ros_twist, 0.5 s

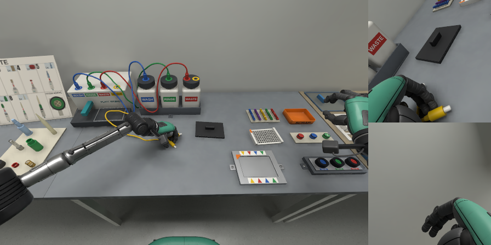R 467 -449 256, 80 -17 -57, 55 -12 82, 22, tips 15 28 124, 24 65 125, 7 65 125, -10 40 66, -21 39 60. L 504 63 15, -4 -6 -100, -76 65 -1, 22, tips 15 -28 124, 24 -65 125, 7 -66 125, -10 -41 66, -22 -40 59. Base. Head 0 43. Camera 108 0 566, 68 0 -73, 0 -100 0

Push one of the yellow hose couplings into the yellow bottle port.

right_twist: {linear: {x: 0.000, y: 0.000, z: 0.000}, angular: {x: 0.00, y: 0.00, z: 0.00}}
right_gripper: {position: 0.022}
right_thumb: {thumb_x: 0.000, thumb_y: 0.000, thumb_z: 0.000}
right_index: {index_x: 0.000, index_y: 0.000, index_z: 0.000}
right_middle: {middle_x: 0.000, middle_y: 0.000, middle_z: 0.000}
right_ring: {ring_x: 0.000, ring_y: 0.000, ring_z: 0.000}
right_little: {little_x: 0.000, little_y: 0.000, little_z: 0.000}
left_twist: {linear: {x: 0.000, y: 0.000, z: 0.000}, angular: {x: 0.00, y: 0.00, z: 0.00}}
left_gripper: {position: 0.011}
left_thumb: {thumb_x: 0.000, thumb_y: -0.011, thumb_z: 0.000}
left_index: {index_x: 0.000, index_y: 0.015, index_z: -0.001}
left_middle: {middle_x: 0.000, middle_y: 0.012, middle_z: 0.000}
left_ring: {ring_x: 0.000, ring_y: 0.000, ring_z: 0.000}
left_little: {little_x: 0.000, little_y: 0.000, little_z: 0.000}
cmd_vel: {linear: {x: 0.000, y: 0.000}, angular: {z: 0.000}}
head: {pan: 0.00, tilt: 0.00}
